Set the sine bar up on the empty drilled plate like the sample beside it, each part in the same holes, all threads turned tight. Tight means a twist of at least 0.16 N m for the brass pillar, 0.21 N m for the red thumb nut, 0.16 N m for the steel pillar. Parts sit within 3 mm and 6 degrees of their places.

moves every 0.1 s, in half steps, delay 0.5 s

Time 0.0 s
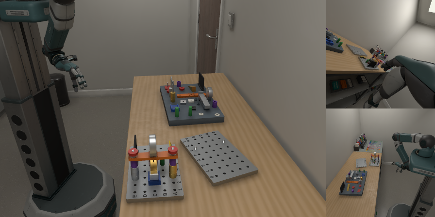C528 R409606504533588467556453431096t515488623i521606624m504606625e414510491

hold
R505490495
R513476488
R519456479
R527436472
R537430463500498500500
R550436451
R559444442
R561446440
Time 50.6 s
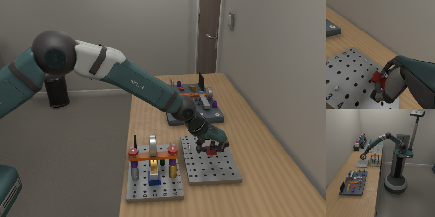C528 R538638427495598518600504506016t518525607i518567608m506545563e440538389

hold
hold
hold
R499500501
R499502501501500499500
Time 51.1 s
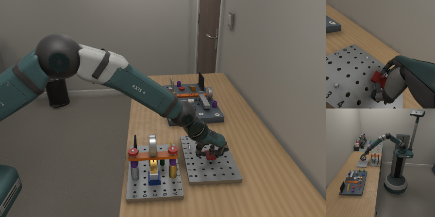C528 R538641427496598518600503506016t518525607i518567608m506545563e442540389

hold
R500504500500500497500
R500506500
R500508500
R500510500
R500510500
R500510500
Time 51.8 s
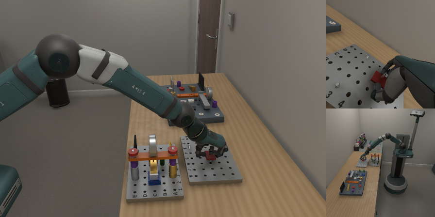C528 R538641427496598519600503506016t518525607i518567608m506545563e441540389

R500510500
R499510501
R499508501
hold
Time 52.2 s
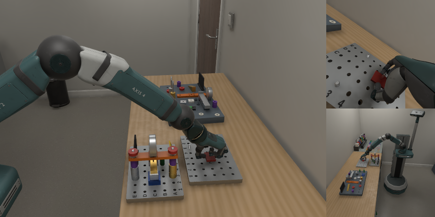C528 R538643427497598519600502506016t518525607i518567608m506545563e442541389

hold
hold
Rt500503499i500497499
Rt500499500i500499500
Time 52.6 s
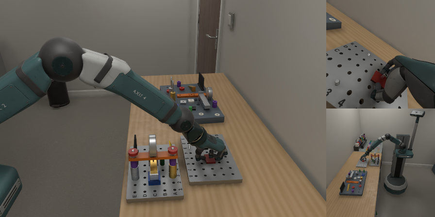C528 R538645427497598519600502506016t518525607i518567608m506545563e443542390

Rt500498500i500502500
Rt500495501i500504500
Rt499494501i499506499m500499503
Rt499497499m500499507
Rm500498507
Rm500500507
R500494500m500500505
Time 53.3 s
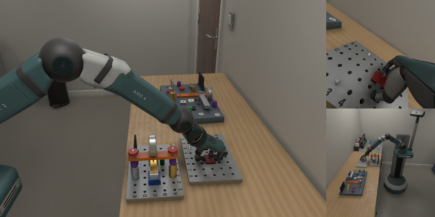C528 R537646427497598519600502506019t518523607i518569608m506545563e443542390

R500486500
R499472499m500500502
R497458497
R488450489504506499500
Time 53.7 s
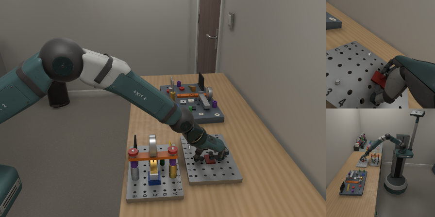C528 R537646427497598519600502506024t517519606i517574607m506543570e443542390

R474448477510514499500
R465454470513518499500
R463462471511518498500
R470474476510514496500
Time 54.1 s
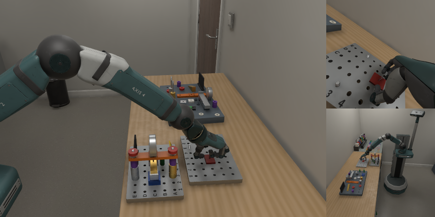C528 R537642427497598519600502506024t517519606i517574607m506543574e442540389

R480482483507510499500
R488490489503506500500
hold
R500500500500500500500
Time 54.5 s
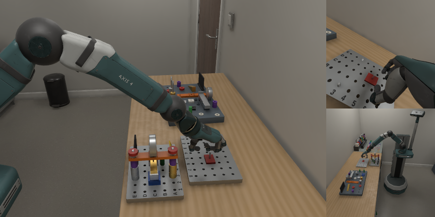C528 R532631422501597526600501496024t517519606i517574607m506543574e435531386

hold
R500500500
B502500500
B508500500
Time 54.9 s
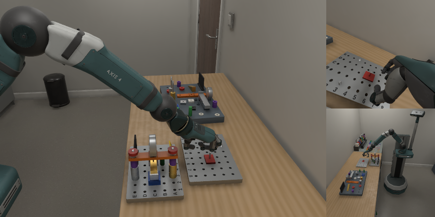C528 R528628419503595530599500490024t517519606i517574607m506543574e430525384

B518500500
R500500503 B527500500
B536500500
B544500500
B552500500
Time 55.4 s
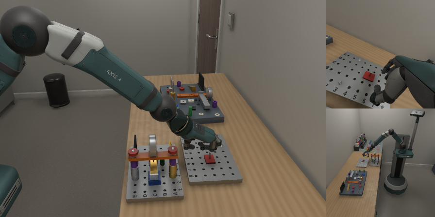C528 R528628420503595530599500490024t517519606i517574607m506543574e430525384

B558500500
B563500500
B566500499
B569500499
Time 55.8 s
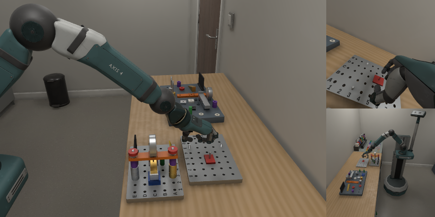C528 R527628432503595530599500490024t517519606i517574607m506543574e430525394

B571500500
B572500500
B571500500
B568500500
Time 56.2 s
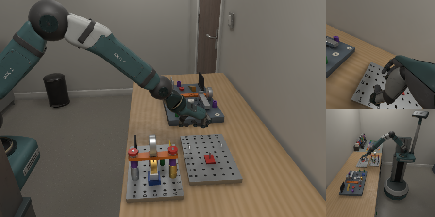C528 R526628457503595530599500490024t517519606i517574607m506543574e429525418

B564500500
B560500499
B554500499
B547500500
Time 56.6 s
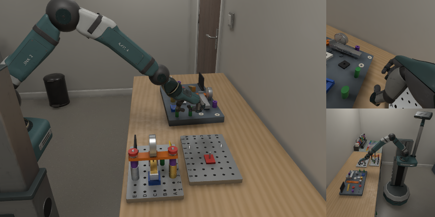C528 R525628487503595530599500490024t517519606i517574607m506543574e427525448

B539500500
B530500500
B521500500
B512500500
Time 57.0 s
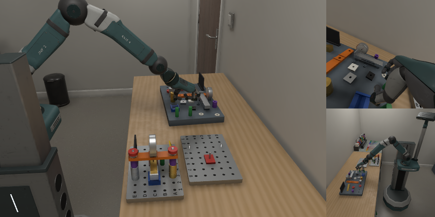C528 R524628514503595530599500490024t517519606i517574607m506543574e426525475

hold
hold
hold
hold
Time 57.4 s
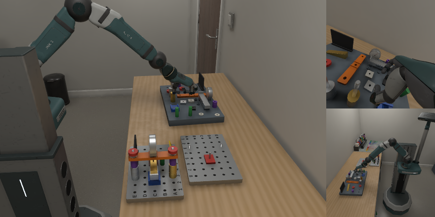C528 R523628529503595530599500490024t517519606i517574607m506543574e425525492

hold
hold
R497514497t500502500i500498500
R497530494
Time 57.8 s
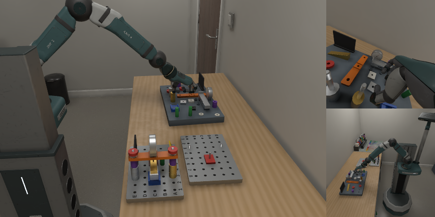C528 R523628531503595530599500490024t517519606i517574607m506543574e425525495

R497540494497498500500t500502500
R497542494i500499500
R497530497
R499516499t500501500i500498500
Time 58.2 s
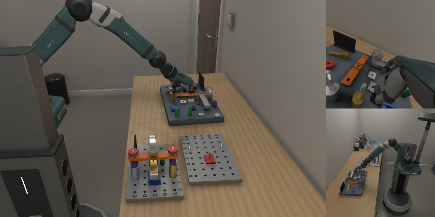C528 R523628531504595530599500490024t517519606i517574607m506543574e425525495

R500506500i500500501
hold
Rt500499500i500501500
Rt500499500
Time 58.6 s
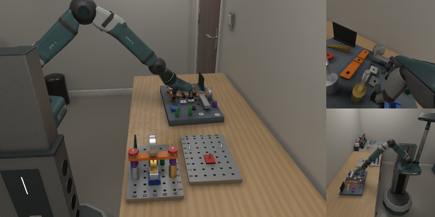C528 R522636530503596529600499491021t517522606i517572607m506543574e428528496

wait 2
R500506500
R499512501
R499516501
R499516501
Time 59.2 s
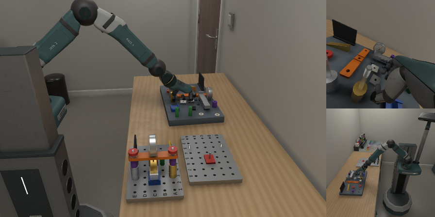C528 R522638530503596529600499491021t517522606i517572607m506543574e429529496

R500516500
R500514500
hold
hold
hold
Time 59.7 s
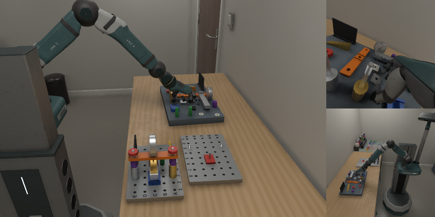C528 R522640530503596529600499491021t517522606i517572607m506543574e430530496

Rt501505500i501495500
hold
Ri500495500
Rt500502500i500495500
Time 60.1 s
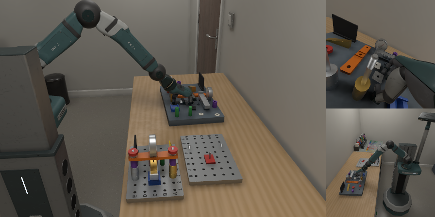C528 R522642530503596529600500491021t517522606i517572607m506543574e431531497

Rt500498500i499500500
Rt499499499i500499499m500500499
Rt500502498i501497498m500500497
Rt500504499i501495498
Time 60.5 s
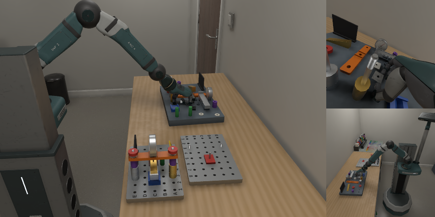C528 R522642530503596529600499491015t517526606i518568607m506543574e431531497

R500494500m500500497
R500484500t500505499i500494499m500500497
R500470500i501494499m500500497
R500456500m500500497
R499440501i501493497m500500497
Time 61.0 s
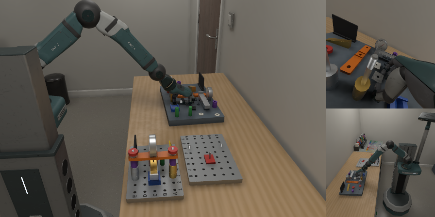C528 R522642530503596529600499491014t517525606i517566607m506543573e431531497

R499420501m500500497
R502410511499498501500
R510410529499494501500m500500497
R520428555500492500500
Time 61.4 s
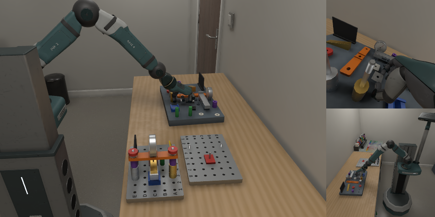C528 R522639530503596529600499491013t517527606i517566608m506543569e430530496

R527460581500488500500
R531490594500486500500m500501499
R530516596500486500500
R526536579501490499500
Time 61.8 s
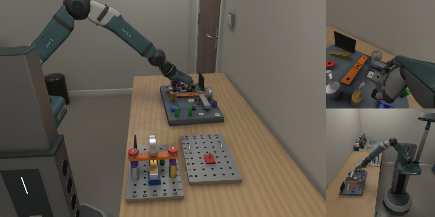C528 R522624531503596529600500491013t517527607i517566608m506544565e423523495

R516550553501494499500
R508552530501496499500
R504542513
R500526503
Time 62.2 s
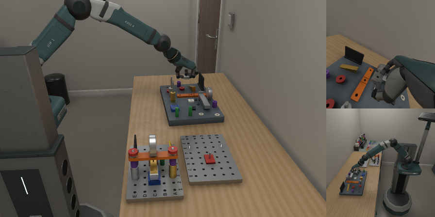C528 R527614545500596528600500499013t517527607i517566608m506544563e424525500

hold
hold
R500500500
hold
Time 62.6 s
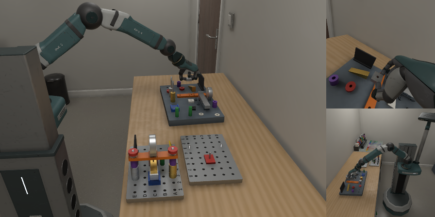C528 R531623557499596528600500505013t517527607i517566608m506544563e431535506

B498500500
B493500500
B486500500
B477500500
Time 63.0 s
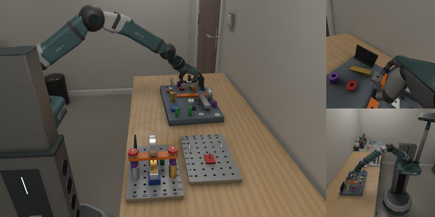C528 R532627558499596529600499505013t517527607i517566608m506544563e432536507

B470500500
B463500500
B456500500
B449500501
B444500501
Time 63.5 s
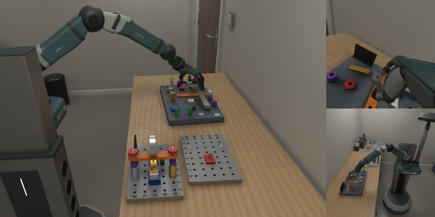C528 R532627555499596529600499505013t517527607i517566608m506544563e432537504

B440500501
B436500500
B432500500
B429500501
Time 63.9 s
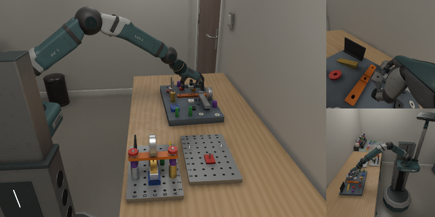C528 R532627540499596529600499505013t517527607i517566608m506544563e432537489

B427500501
B426500501
B427500500
B427500500
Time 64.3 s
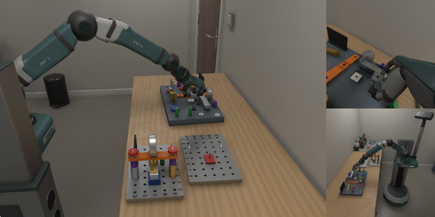C528 R533627515499596529600499505013t517527607i517566608m506544563e434537464

B429500500
B432500501
B435500501
B439500501
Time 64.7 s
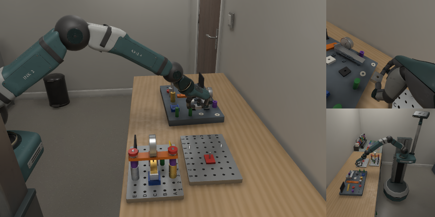C528 R535627485499596529600499505013t517527607i517566608m506544563e435537433

B444500500
B450500500
B456500500
B462500501
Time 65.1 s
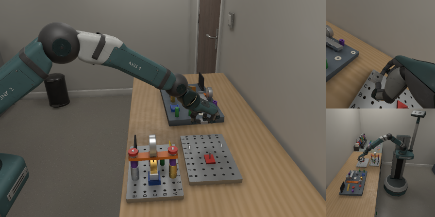C528 R536627455499596529600499505013t517527607i517566608m506544563e436537403

B469500500
B477500500
B485500500
B493500500
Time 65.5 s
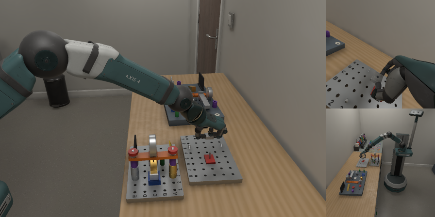C528 R537627431499596529600499505013t517527607i517566608m506544563e438537379

hold
hold
R500500508
R499498517503500500500
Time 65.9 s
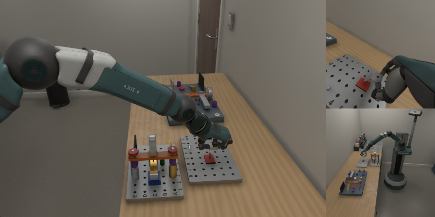C528 R538627417499596529600499505013t517527607i517566608m506544563e438537366

R498498528506502500500
R498500537507502499500
R497514535
R498528528504500499500
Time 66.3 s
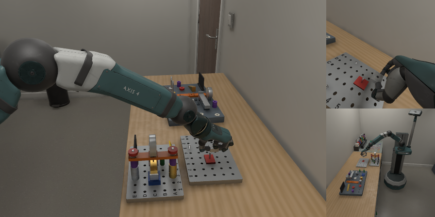C528 R538627416499596529600499506013t517527607i517566608m506544563e438537364

R499536517
R500532506
R499522501
R500510500
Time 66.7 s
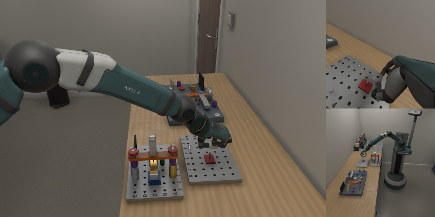C528 R538627421499595532600499505013t517527607i517566608m506544563e439538366

R500504500
R500502500
hold
hold
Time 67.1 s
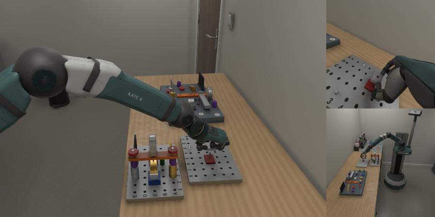C528 R538633425499594534600499505013t517527607i517566608m506544563e440542368

hold
R499502499
R499506499
R500510500
